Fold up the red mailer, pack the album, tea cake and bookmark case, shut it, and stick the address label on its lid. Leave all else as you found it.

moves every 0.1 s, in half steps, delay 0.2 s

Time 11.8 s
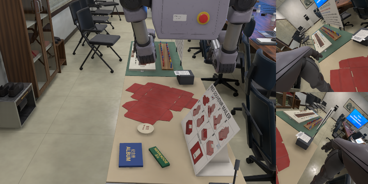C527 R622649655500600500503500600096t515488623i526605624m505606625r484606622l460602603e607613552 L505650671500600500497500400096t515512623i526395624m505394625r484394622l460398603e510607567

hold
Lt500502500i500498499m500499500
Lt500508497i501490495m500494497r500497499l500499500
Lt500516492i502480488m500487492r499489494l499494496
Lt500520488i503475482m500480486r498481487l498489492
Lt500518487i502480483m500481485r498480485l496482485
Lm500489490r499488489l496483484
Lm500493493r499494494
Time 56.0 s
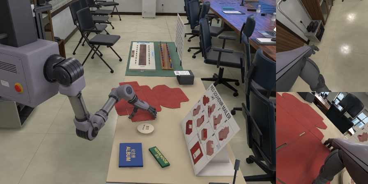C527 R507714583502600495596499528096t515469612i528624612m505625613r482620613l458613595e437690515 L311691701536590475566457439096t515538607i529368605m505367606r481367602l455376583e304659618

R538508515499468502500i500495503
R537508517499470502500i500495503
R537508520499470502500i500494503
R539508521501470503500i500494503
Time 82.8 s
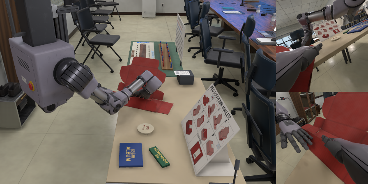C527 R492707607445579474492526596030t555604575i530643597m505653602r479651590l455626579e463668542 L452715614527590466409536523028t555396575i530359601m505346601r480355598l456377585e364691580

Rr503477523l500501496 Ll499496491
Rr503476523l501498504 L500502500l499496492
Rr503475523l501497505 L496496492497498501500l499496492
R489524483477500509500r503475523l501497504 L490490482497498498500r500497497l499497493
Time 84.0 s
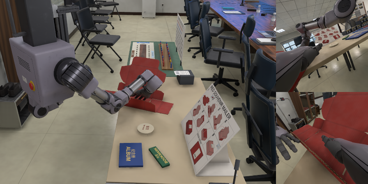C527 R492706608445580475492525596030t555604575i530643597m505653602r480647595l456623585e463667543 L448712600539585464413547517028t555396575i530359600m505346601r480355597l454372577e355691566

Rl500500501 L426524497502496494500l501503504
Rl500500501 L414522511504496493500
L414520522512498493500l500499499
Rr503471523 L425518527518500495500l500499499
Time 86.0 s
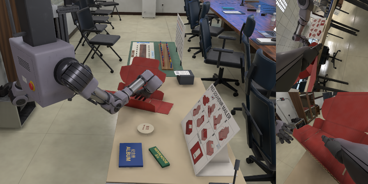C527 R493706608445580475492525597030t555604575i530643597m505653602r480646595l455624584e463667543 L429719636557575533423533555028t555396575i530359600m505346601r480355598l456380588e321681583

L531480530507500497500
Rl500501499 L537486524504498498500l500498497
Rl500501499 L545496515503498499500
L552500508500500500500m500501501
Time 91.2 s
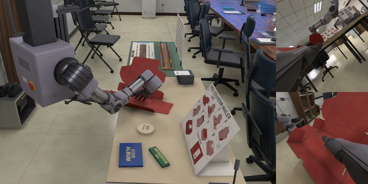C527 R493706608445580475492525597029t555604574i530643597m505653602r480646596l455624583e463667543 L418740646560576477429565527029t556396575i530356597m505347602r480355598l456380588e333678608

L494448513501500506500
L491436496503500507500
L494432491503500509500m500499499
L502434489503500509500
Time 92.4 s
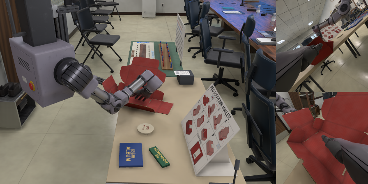C527 R493706608445580475492525597029t556604574i530643597m505653602r480646596l455624583e463667543 L427705651543589483418546532030t556396575i530356597m505346602r480355598l456380588e325669616

L552466472507500519500m500499499
L555474471505500518500m500499498
L557480471506500516500
L552490472506500516500m500499499
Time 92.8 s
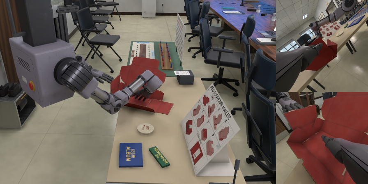C527 R493706608445580475492525597029t556604574i530643597m505653602r480646596l455624583e463667543 L437696647531594488412533534030t556396575i530356597m505345601r480355598l456380588e338677614

L546500473506500516500m500501501
L541514474504502512500l500501500
L536524478m500501500
L528534480501500506500m500501501
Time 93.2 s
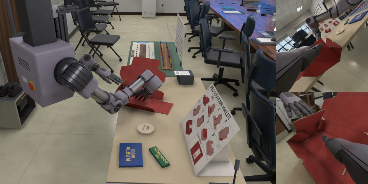C527 R493706608445580475492525597029t556604574i530643597m505653602r480646596l455624583e463667543 L448694643521597492409523535030t556396575i530356597m505345600r480355598l456380588e362684606

L518536483l499496495
L509526487502500504500
L501514491l499496495
hold
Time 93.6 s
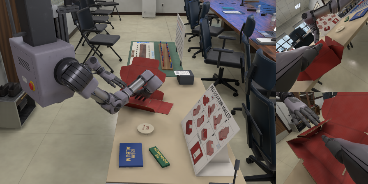C527 R493706608445580475492525597029t556604574i530643597m505653602r480646596l455624583e463667543 L454699641519598493409520535030t556396575i530356597m505345599r480355598l456381589e373685599

hold
Lm500502503
L494502494
L487482498500500507500m500504504
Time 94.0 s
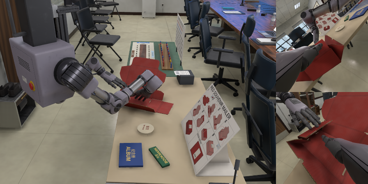C527 R493706608445580475492525597029t556604574i530643597m505653602r480646596l455624583e463667543 L455700641519598493409520536031t556396575i530356597m505344599r480355598l456380588e374686598

L481460504504500512500m500505505
L476448508505500515500m500505505
L473446509505500515500m500503504
L465442510506500516500
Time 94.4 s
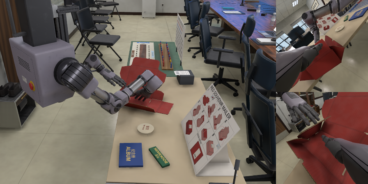C527 R493706608445580475492525597029t556604574i530643597m505653602r480646596l455624583e463667543 L452694642514599495408515536029t556396575i530356597m505348602r480355598l456380588e375685600

L458440513506500516500
L445458514505500515500
L436480518502500511500m500499499
L437514516502500508500m500498498
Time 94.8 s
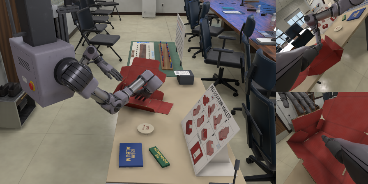C527 R493706608445580475492525597029t556604574i530643597m505653602r480646596l455624583e463667543 L445682646504600500407504536028t556396575i530356597m505350605r480355598l456380588e377681608

L446542513502500508500m500498498
L460562507501500510500
L463570505502500511500m500504505
L460566507502500511500m500504506
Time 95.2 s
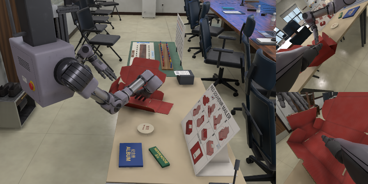C527 R493706608445580475492525597029t556604574i530643597m505653602r480646596l455624583e463667542 L434685650499600501407498536032t556396575i530356597m505342596r480355598l456380588e364679615

L453560510502500511500m500505507
L447552511502500508500
L445548512503500507500m500505506
L446546513m500505506
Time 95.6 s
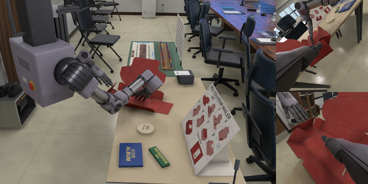C527 R493706608445580475492525597029t556604574i530643597m505653602r480646596l455624583e463667543 L426697653493600503407493536031t556396575i530356597m505344599r480355598l456380588e355680613

L449546512500500500500m500505505
L450546510498500499500m500503503
L458538509497500498500m500503503
L493504500486500493500m500502501
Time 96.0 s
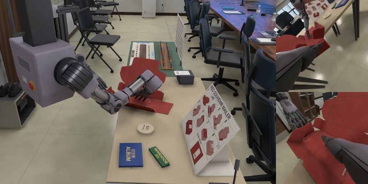C527 R493706608445580475492525597029t556604574i530643597m505653602r480646596l455624583e463667543 L416706657492600503407492536028t556396575i530356597m505350606r480355598l456380588e342677614

L529466493476498489500m500499498
L551448488473498487500m500496496
L558452485474498485500m500495495
L559462483475496484500m500497497
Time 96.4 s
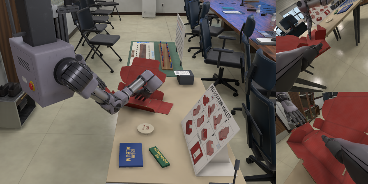C527 R493706608445580475492525597029t556604574i530643597m505653602r480646596l455624583e463667542 L417704658498600492407502536027t556396575i530357597m505351606r480355598l456380588e337673618

L564466482476496482500m500498498
L567472482479496481500
L560476482482496483500
L535486487488496490500
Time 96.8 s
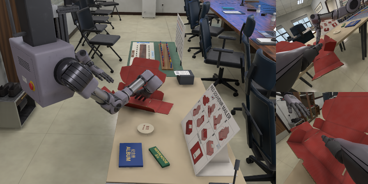C527 R493706608445580475492525597029t556604574i530643597m505653602r480646596l455624583e463667543 L432695655511596475407519532029t556396575i530357597m505347602r480355598l456380588e347674622

L511496490
hold
hold
hold
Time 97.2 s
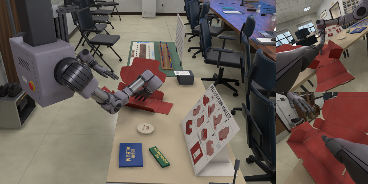C527 R493706608445580475492525597029t556604574i530643597m505653602r480646596l455624583e463667543 L439692653517593468408527529029t556396575i530357597m505347602r480355598l456380588e354675622

hold
L493504493
L491504492
L490506489
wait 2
